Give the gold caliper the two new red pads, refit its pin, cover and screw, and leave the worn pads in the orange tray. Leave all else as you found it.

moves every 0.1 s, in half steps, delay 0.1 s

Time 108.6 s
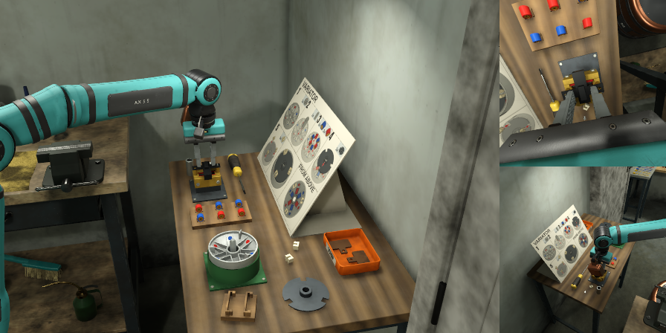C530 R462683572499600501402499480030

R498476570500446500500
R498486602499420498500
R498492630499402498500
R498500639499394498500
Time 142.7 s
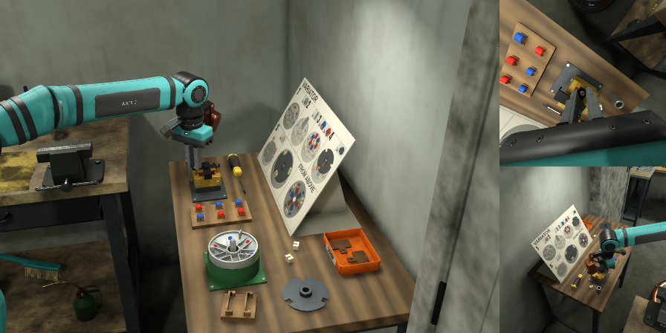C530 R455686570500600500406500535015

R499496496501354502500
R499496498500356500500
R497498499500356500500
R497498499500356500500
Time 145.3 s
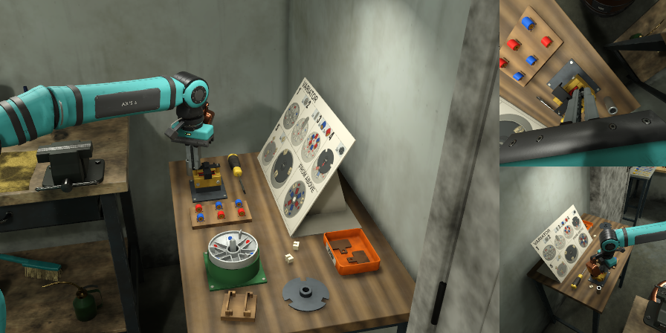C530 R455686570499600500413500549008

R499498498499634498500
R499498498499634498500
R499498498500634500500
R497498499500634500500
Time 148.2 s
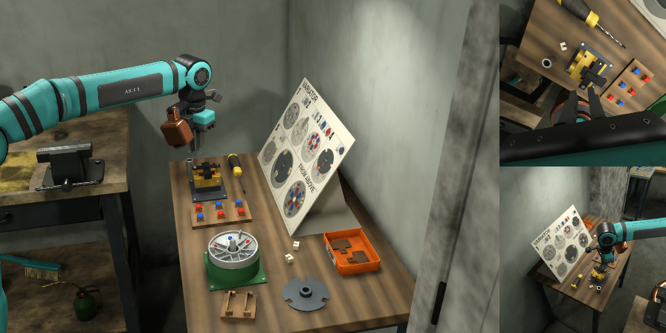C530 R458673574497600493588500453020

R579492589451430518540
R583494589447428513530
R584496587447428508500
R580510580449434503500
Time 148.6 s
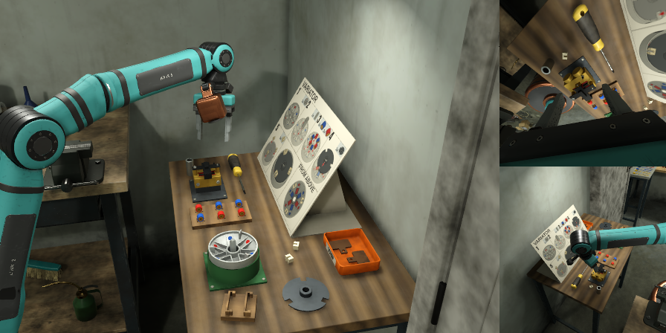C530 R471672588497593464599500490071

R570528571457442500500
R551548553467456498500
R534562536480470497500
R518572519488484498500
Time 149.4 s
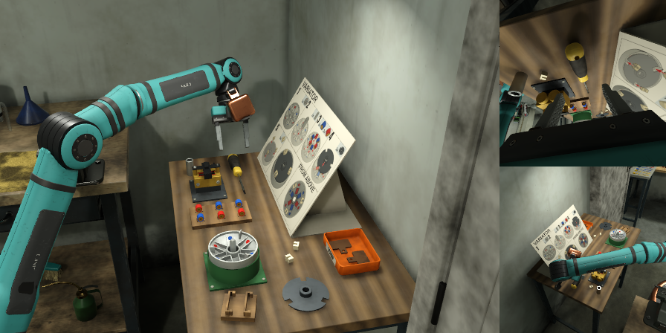C530 R482690599511583445598501520071

hold
hold
hold
R499496498
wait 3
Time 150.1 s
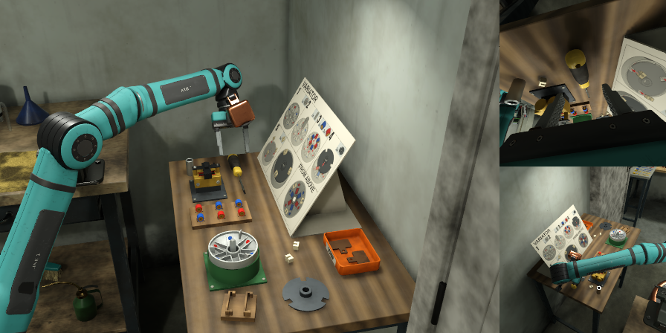C530 R482692600511583445598500520071

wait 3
R499510498500500500482
R499526498500498500500
R499546498
R499556498501498497500
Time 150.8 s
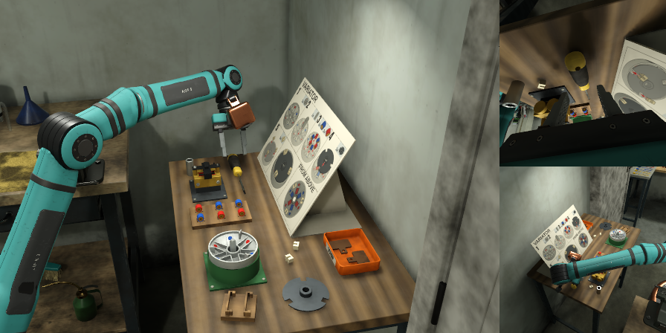C530 R482695600511583445598501521053

R499552498
R499542498
R499526498500500500500
R499514498
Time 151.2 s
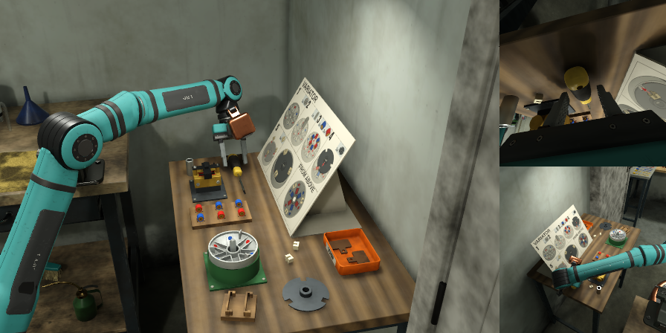C530 R482703600512583445598500521053

hold
R497500497
R497498497500500500460
R497498497500500500460
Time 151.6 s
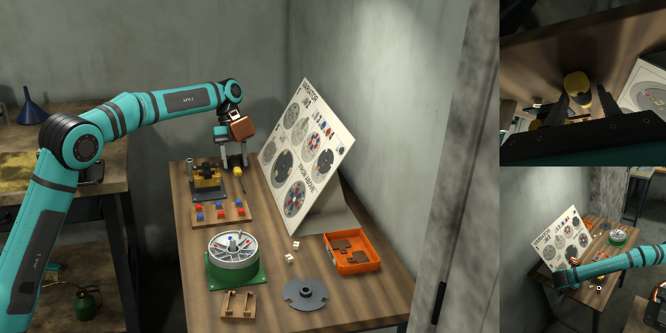C530 R482704599512583445598500521047

R497498499500500500460
R497498499500500500490
R499498498500500500490
R499498498500500500490
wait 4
R497484499
R497466499
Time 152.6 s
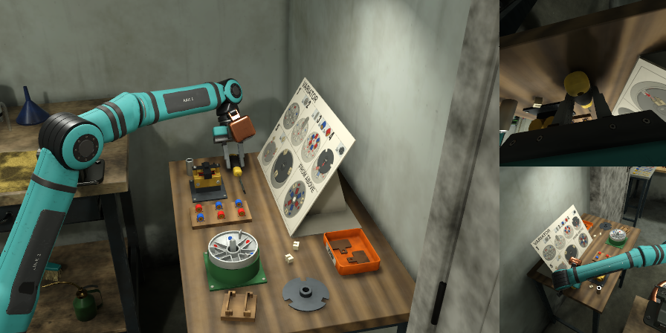C530 R482704599512583445598500521033

R497436497
R497406497
R497380497502500499500
R495364493504500500500
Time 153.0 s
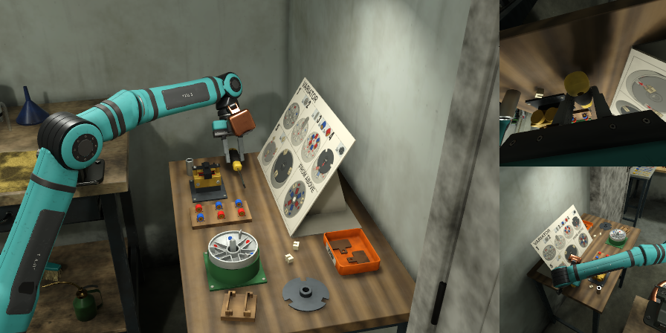C530 R482695599512583445598500521033

R488356486517496504500
R478358477533492508500
R466372464553486513500
R453384454568484518500
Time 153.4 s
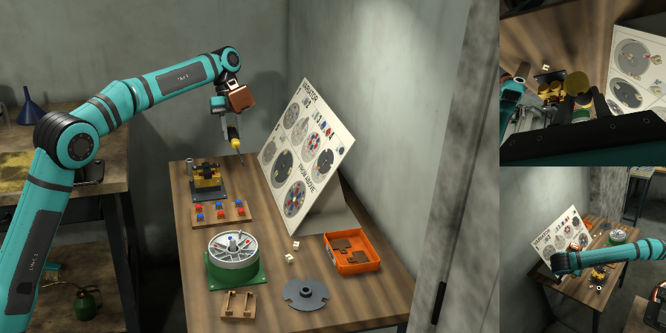C530 R481674598511588454597500523033

R449400447575482521500
R444408447581480525500
R442412448582480527500
R440410447584480531500
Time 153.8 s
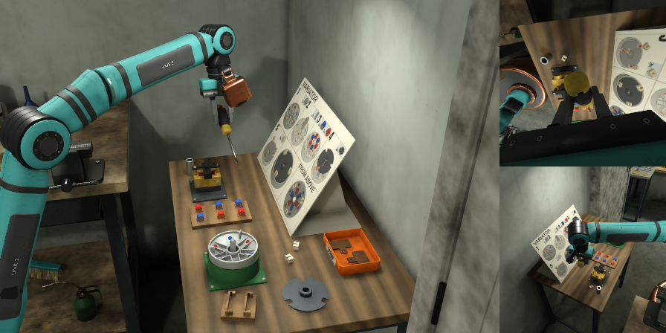C530 R473658590502600493594501534033

R439408445583480534500
R438406443581480534500
R440404442578480538500
R440406442577480540500
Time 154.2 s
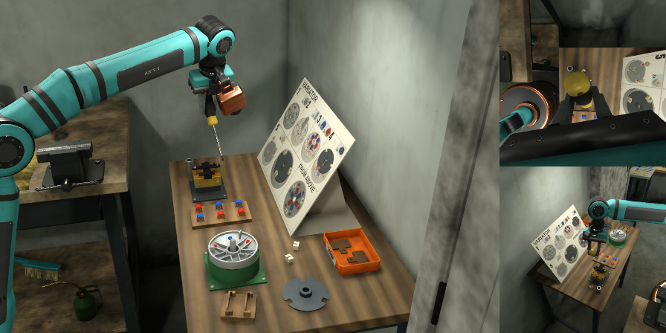C530 R464645582483592535590500544033

R443428443572482540500
R448460446564482537500
R463510461545488527500
R480548476
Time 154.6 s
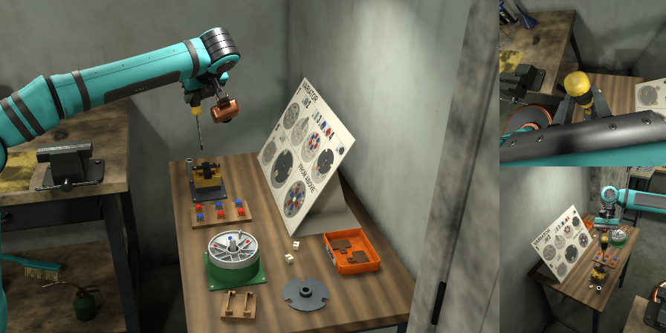C530 R455635573461567563585500553033

R492564490
R496556495
R496534495
R497518497
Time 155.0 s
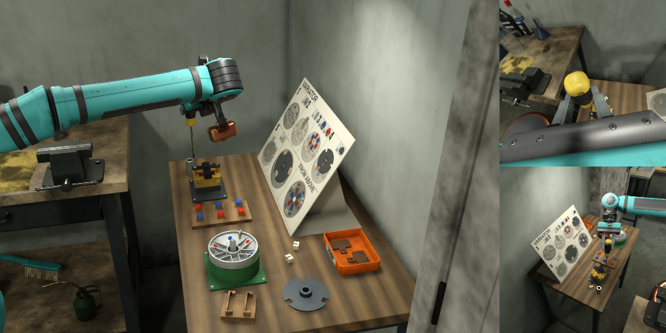C530 R454644572456560567584500555033

hold
hold
hold
hold
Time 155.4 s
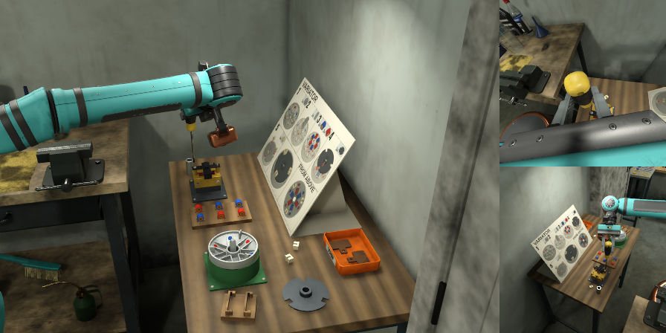C530 R454645572457561567584500555033

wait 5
R499498498503508501500
R501498497503516501500
R501500497503528501500
R501500497500536500500
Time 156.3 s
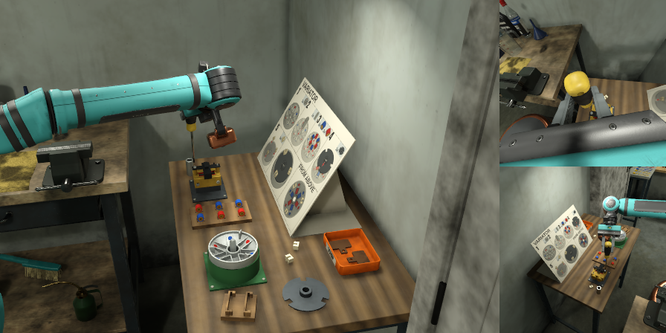C530 R454645572461560570587500549033

R499504498500544500500
R499504498500546500500
R499504498500548500500
R501504497500548500500
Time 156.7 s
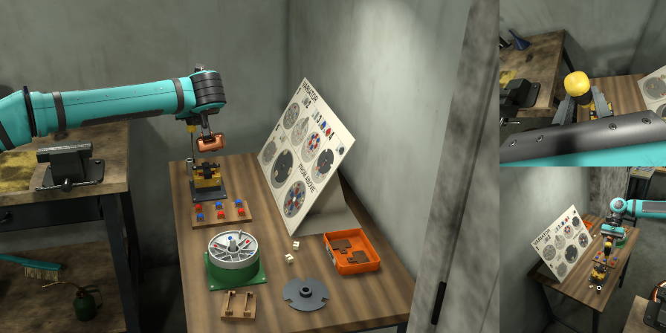C530 R454647572478560577596500527033

R501504497499544498500
R499504498499536498500
R499506498499526498500
R499506498500518500500
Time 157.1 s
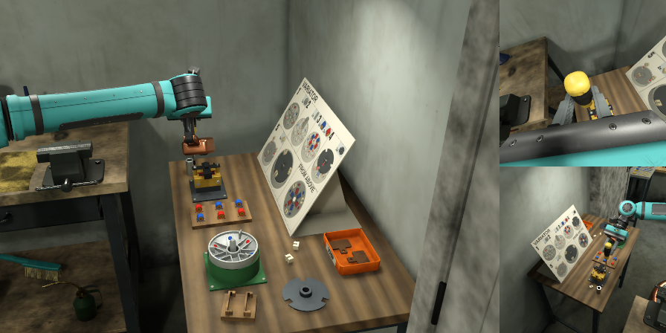C530 R454648572495560580600500506033

R499508498
R499506496
R497506497
R497506499500502500500
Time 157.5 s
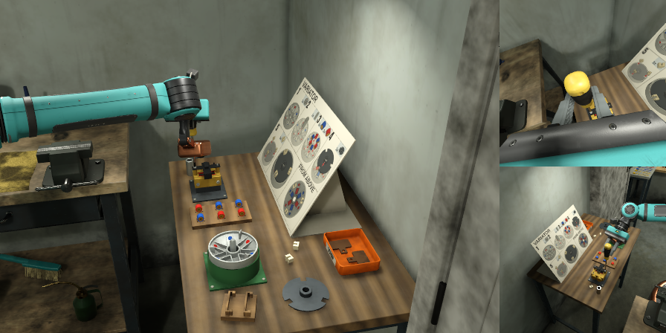C530 R455649572498560580600500502033

R497506499500510500500
R498508501500522500500
R500508500500530500500
R500508500498534501500
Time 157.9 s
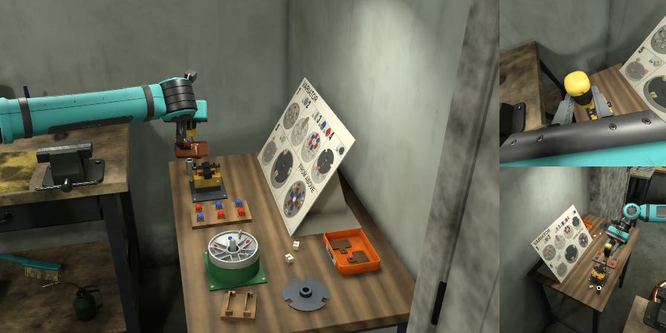C530 R455649571506559580600499493033

R500508500499534503500
R500508500499534503500
R500506500499534503500
R500506500499536503500
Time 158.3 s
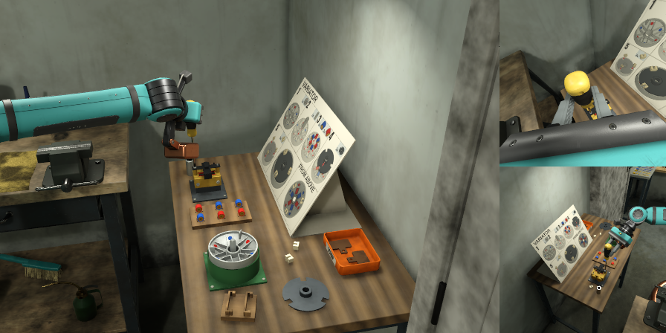C530 R455649571521559578597499475033

R500506500499536503500
R500506500499536503500
R500506500499536503500
R500506500499536503500
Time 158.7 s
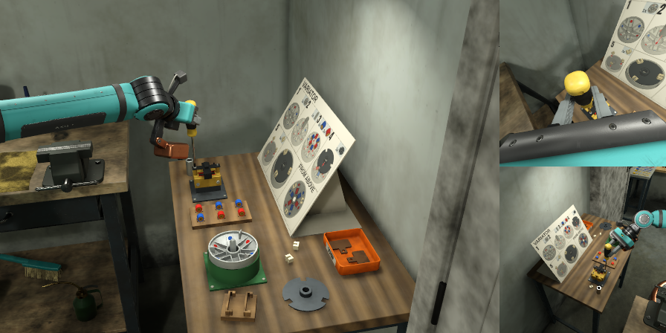C530 R455649571535559572590499457033

R500506500499536503500
R500506500500536504500
R500506500500536504500
R499506498500534504500
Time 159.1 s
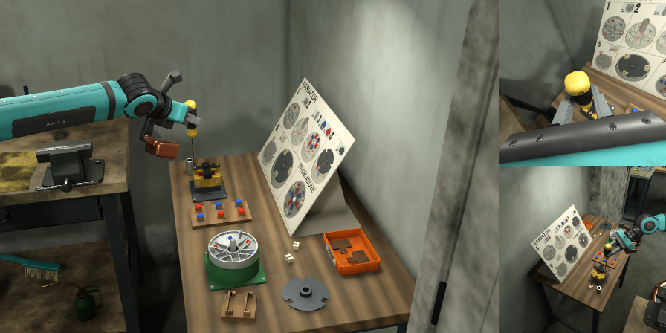C530 R456649571548560564580499440033

hold
R498506501501514502500
hold
hold
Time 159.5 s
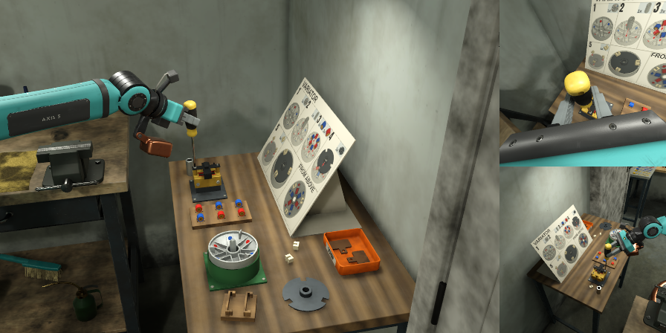C530 R456649571554560559574499433033

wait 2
R498502501501498504500
R498498501501494504500
R498492501501490502500
R496486501501490502500
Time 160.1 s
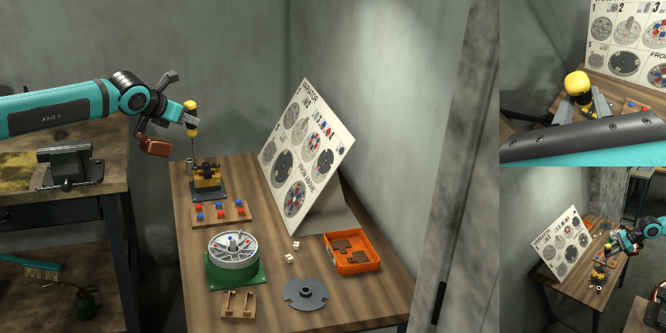C530 R456649571553560560575500433033

R496480501501490502500
R496478501500488500500
R497482499500478500500
R497488499500468500500
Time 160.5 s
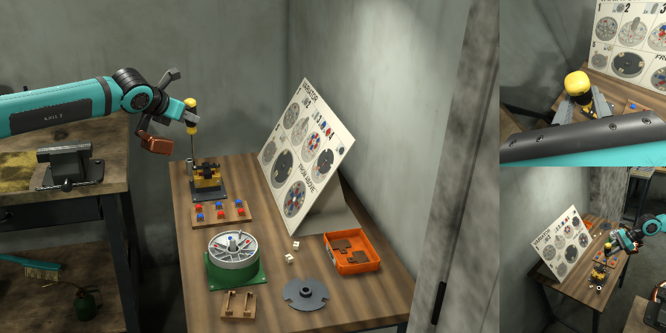C530 R456647571549560563579500438033

R497494499500458500500
R496496500502452499500
R496496500502450499500
R496494500502448499500
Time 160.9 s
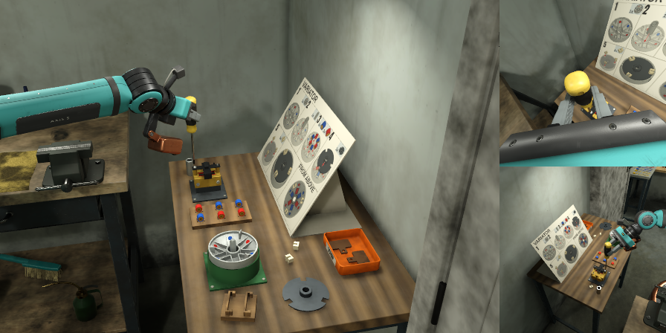C530 R455647572534561572590500457033

R496496500502448499500
R496494500502448499500
R496496500502448499500
R495496498502448499500
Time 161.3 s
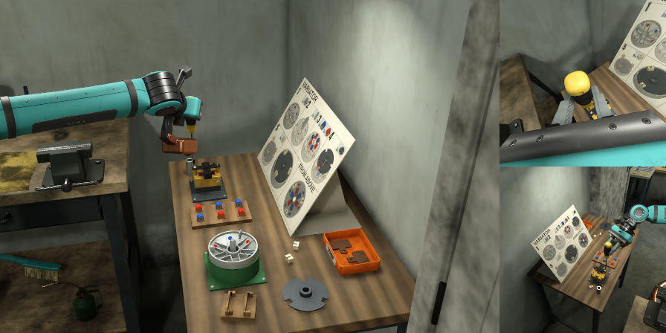C530 R455646572513560579599500483033

R495496498502448499500
R495496498500448500500
R495496498500448500500
R495496498500448500500
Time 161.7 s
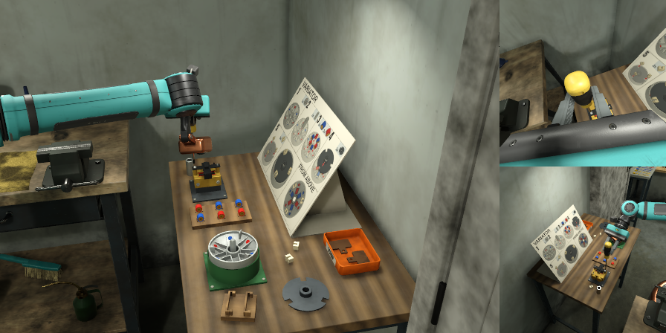C530 R454646572491560580599500511033

R497498497502450499500
R497498497502450499500
R494498496500448500500
R494496496500448500500
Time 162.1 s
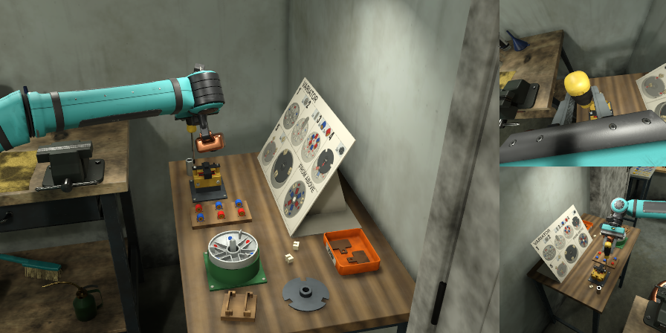C530 R454646572470560574593500538033

R495496498500448500500
R497496497500450500500
R497498497500454500500
R497496497500460500500
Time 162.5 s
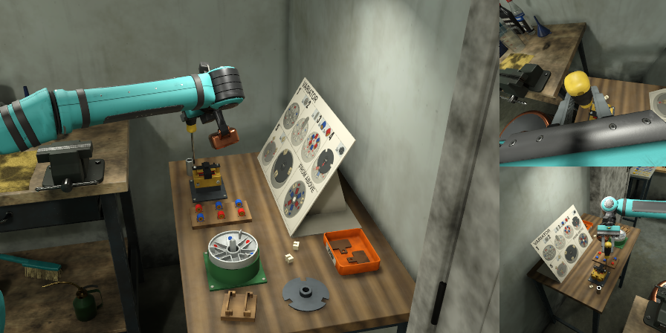C530 R454646571451560563579500562033

R497496497500468500500
R497496497500476500500
R497498497500480500500
R497496497502484499500
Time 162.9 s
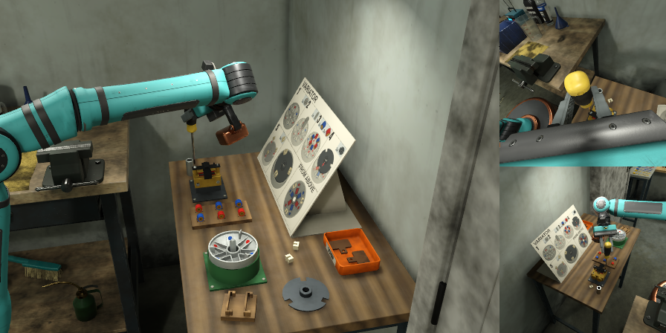C530 R454646571441560553567500574033

hold
hold
hold
hold
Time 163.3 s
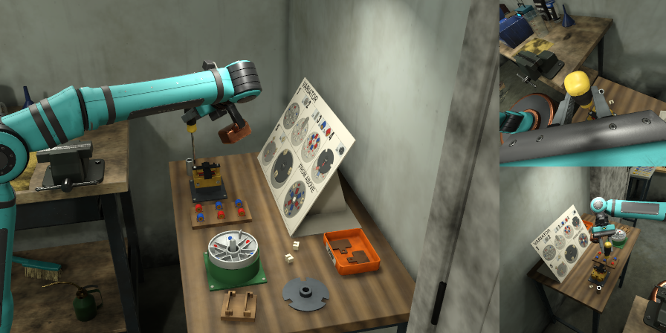C530 R454646571438560550562499578033

hold
R497502497501496502500
R497506497503492501500
R497510497
R497512499502494499500
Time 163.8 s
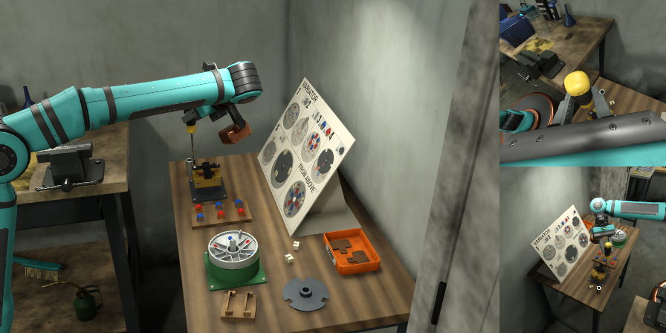C530 R453647571436559549560499580033

R497510499
R497510499
R499508498
R499506498500502500500
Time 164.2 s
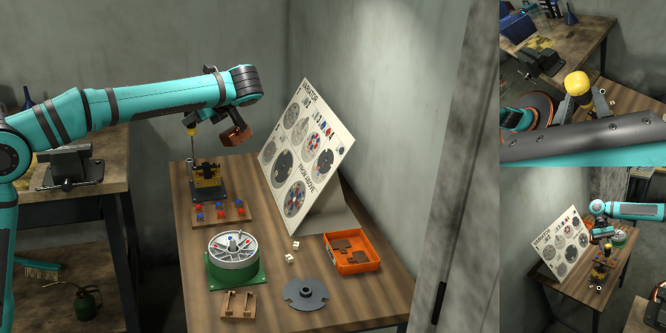C530 R453649571436560548559499581033

R497504499500512500500
R497504499500522500500
R497504499500532500500
R500504500498536501500
